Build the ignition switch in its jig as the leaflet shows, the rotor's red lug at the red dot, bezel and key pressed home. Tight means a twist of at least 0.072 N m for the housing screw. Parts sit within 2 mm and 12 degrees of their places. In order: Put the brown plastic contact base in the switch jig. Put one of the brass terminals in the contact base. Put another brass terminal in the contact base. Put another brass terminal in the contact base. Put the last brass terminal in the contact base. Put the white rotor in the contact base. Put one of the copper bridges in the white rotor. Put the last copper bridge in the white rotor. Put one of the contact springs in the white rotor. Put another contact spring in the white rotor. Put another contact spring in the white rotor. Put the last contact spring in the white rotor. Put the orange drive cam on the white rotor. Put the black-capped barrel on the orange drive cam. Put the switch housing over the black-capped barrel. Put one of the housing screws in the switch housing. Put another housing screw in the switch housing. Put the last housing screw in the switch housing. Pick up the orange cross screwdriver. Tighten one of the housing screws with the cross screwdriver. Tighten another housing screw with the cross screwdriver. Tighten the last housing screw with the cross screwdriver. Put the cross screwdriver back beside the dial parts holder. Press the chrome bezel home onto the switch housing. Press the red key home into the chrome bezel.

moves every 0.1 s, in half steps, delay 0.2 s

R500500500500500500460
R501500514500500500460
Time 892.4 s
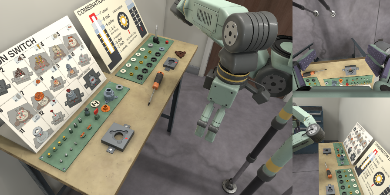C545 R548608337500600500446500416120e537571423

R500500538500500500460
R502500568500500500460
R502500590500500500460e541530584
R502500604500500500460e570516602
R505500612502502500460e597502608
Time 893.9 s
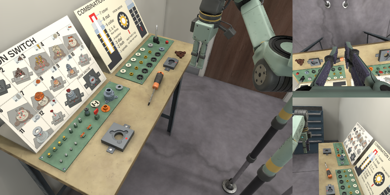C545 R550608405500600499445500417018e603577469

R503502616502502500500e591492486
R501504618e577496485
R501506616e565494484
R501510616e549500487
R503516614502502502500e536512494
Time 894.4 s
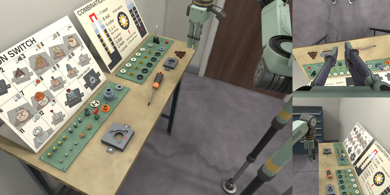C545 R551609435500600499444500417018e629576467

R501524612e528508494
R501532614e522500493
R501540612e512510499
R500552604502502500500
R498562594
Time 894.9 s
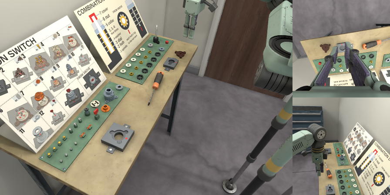C545 R552614464500600499443499418018e639577465

R499576584
R498588570
R497596552
R496598534
R497584518
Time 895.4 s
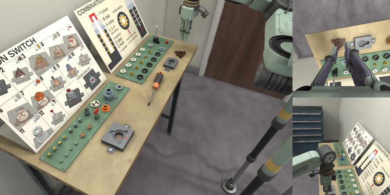C545 R553633486500600499443499418018e639587468

R497566508
R498538502
R498516500
hold
hold
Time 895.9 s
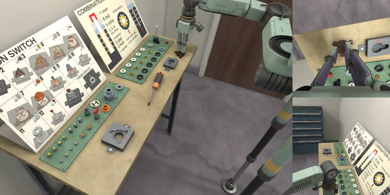C545 R552650490500600500443500418018e640597469

R500500498
R500502492
R501504488500502500500
R499508490
R500510496
R500512498
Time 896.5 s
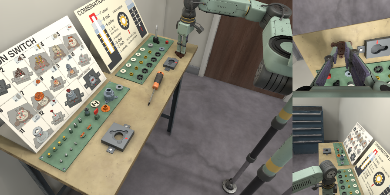C545 R553650488500600500442500418018e640598469

R500514500
R500512500
R498508500
R500504500
R500502500
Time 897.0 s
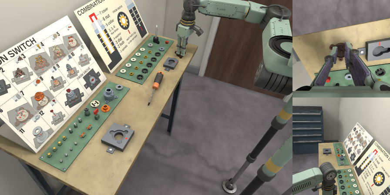C545 R552653488500600500442500419018e641599469

R500502500
hold
hold
R500502500500500500482
hold
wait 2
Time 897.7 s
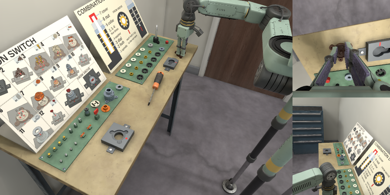C545 R552654488500600500442500419016e641599470

hold
hold
hold
hold
hold
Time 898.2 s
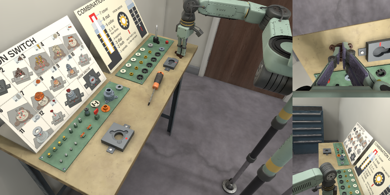C545 R552654488500600500442500419005e641599469

hold
R500490500
R500476500500502500500
R498456496500514500500
R495438488500532500500
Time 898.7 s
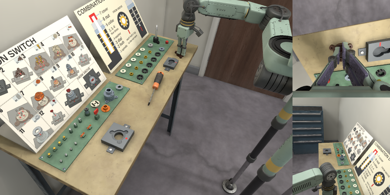C545 R552653488500600500442500419004e641599469

R488428475500556500500
R479428459500574500500
R473444448500582500500
R470462442500586500500
R470476440500586500500
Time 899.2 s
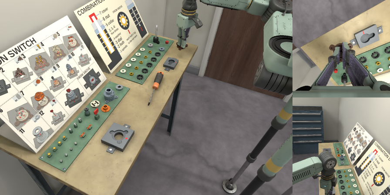C545 R550638483500600500417500445004e639589469

R468484440498586502500e477452491
R468492438498588502500e475454491
R468498436498586502500e470484502
R468500434500588500500e466494506
R466500432500586500500e460500508
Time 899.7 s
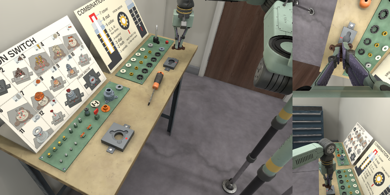C545 R542632468500600501401500517004e632577467

R463500424500586500500e452494507
R461504424498580502500e447510511
R468514436498562502500e452510509
R475524451498544500500e462508506
R488518475500522500500
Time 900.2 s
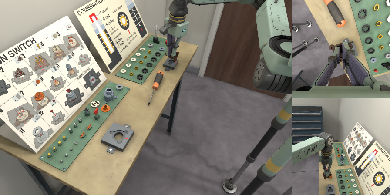C545 R533632449500600501440499580004e621576469

hold
hold
hold
hold
B500502501
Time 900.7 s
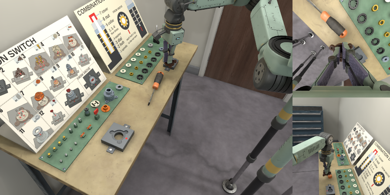C545 R530635443500600501457499590004e616577469

B500507501
B500513502
R498500498 B500518503
B500522505
B500526506
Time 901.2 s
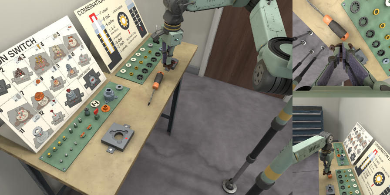C545 R528635439500600500457500590004e615577467

B501530507
B501535507
B500538508
B500540508
B500543509
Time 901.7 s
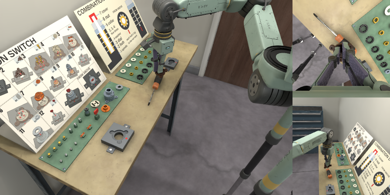C545 R516635422500600500454500589004e602577451

B500545509
B500545509
B500544509
B501544509
B501544509
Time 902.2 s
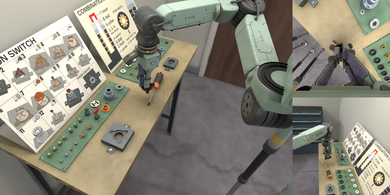C545 R503635400500600501452499588004e589577434

B500543509
B500541509
B500539508
B500536507
B500532507
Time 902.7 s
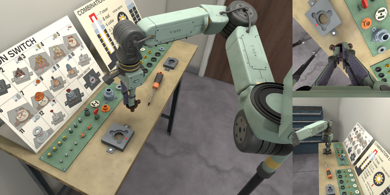C545 R490635376500600501449499586004e575577413

B500528506
B501524505
B501519504
B500514503
B500509502
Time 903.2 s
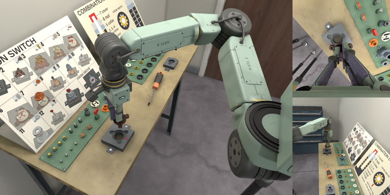C545 R481635359500600501447499585004e564577395

hold
hold
hold
hold
hold
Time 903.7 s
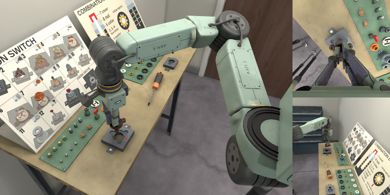C545 R480635357500600500447500585004e562577393

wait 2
R500490500
R500484500
R504500496
R508526494
R508550494500498500500
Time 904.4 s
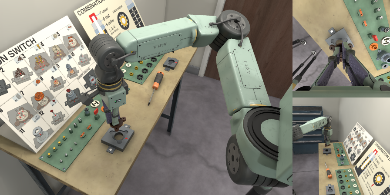C545 R480633356500600501447500585004e562576393

R504558498
R502552498498498500500
R500538498
R500520500
hold
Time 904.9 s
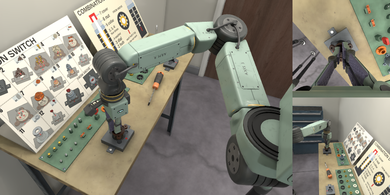C545 R481644355500600500446500584004e562581395

R500500500
R500500500
hold
R500504500
R502510500
R502512500
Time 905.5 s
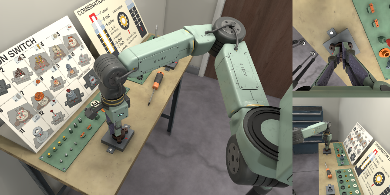C545 R481647355500600500446500584004e562582395

R500510500
R500508500
R500508500
R500508500
R500506500
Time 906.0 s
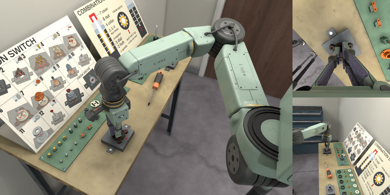C545 R481649355500600500446500584004e562583395

R500504500
R500506500
hold
R500500500
hold
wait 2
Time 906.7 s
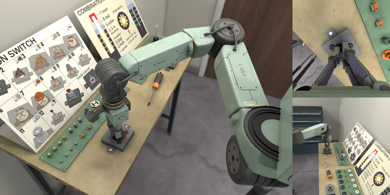C545 R481650355500600500446500584004e562584395

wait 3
R498502502502496500500
R496502502502494500500
R496502500500494500500
R498502498500498500500
R498502496500508502500
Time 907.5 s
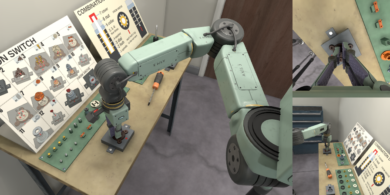C545 R481650355500600500443500583004e562583395

R500502496500514502500
R502502496500512500500
R504502496500504500500
R504502498498494500500
R506504498498486500500
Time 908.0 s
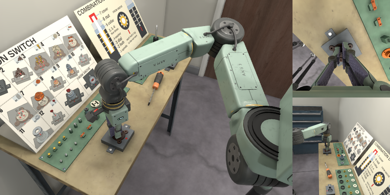C545 R481650355500600501449499586004e562583395

R506504500
R504502502
R504502504500506498500
R502502504500514498500
R500502504500512498500
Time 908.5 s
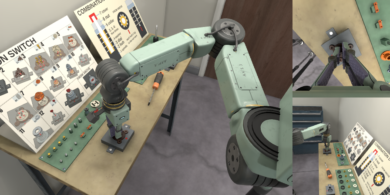C545 R481650355499600500443499582004e563584395

hold
R498504502500498500500
R498504500500494500500
R500504500
R502506500
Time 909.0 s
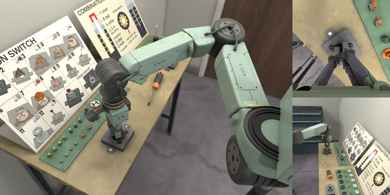C545 R481650356500600500447500585004e562583395

hold
hold
R498504500500496500500
R496504502500492500500
R496504500
R496504498
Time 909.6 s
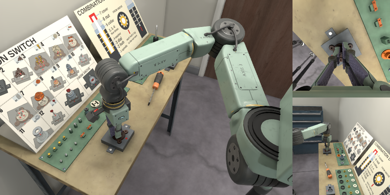C545 R481650355500600500445500583004e562584395

R498504496500506500500
R500504496500514500500
R502504496500512500500
R504502496
R506502496500494500500
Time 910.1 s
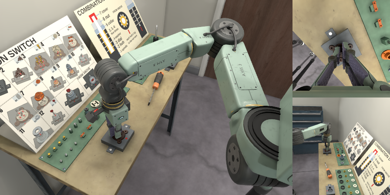C545 R481650355500600500447500585004e562583395

R506504498498486500500
R506504500498488498500
R506502502
R504502504500506498500
R502502506500514498500
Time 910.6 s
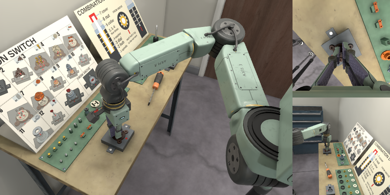C545 R481650355499600500443499582004e562583395

R500504504500514498500
R498504504
R498504502500498500500
R498504500500492500500
R500504500
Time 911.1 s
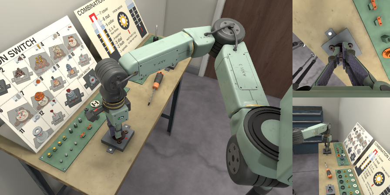C545 R481650356500600500449500586004e562583395

R502504498
hold
hold
hold
R500502500500500500510
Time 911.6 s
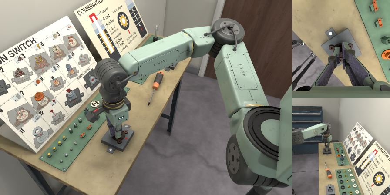C545 R481650355500600500446500584004e562583395

R500498500
hold
hold
hold
hold
hold
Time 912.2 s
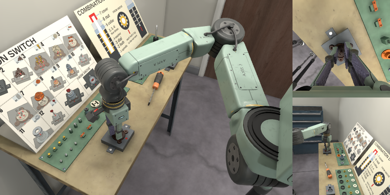C545 R481650355500600500446500584016e562583395

R500488500
R498476498
R484466493500496500500
R463466484500492500500
R436478476500484500500
R416492469500478500500
R406500466500472500500
